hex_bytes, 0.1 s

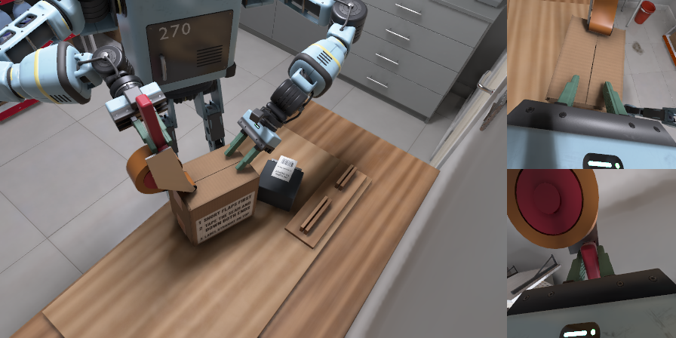R -145 541 483, 57 25 -79, 82 -11 56, 22. L 8 719 600, -60 68 -41, -56 0 83, 45. Base. Camera 938, 6 78 62, 100 -8 0

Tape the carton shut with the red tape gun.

7E898D7F28527F36DCFFF83E7FE7AD800800800977800800800
